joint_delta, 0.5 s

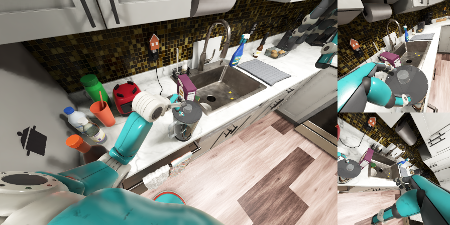R joints 117 40 -61 108 -92 113 -114, 299 -107 501, 0 0 -100, 100 0 0, 63, tips 10 -8 81, 14 69 82, 3 70 83, -8 70 80, -19 69 68. L joints 17 12 -15 124 18 -80 51, 365 53 257, 21 -57 -79, -97 -23 -9, 46, tips 10 -3 82, 16 -59 83, 4 -59 83, -6 -26 44, -14 -26 40. Torso joints 556. Camera 95 22 562, 60 18 -78, 29 -96 0

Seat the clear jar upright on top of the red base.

R500500499499499500499500 L297516612535674787444501t500500500i500500500m500500500r500500500l500499499
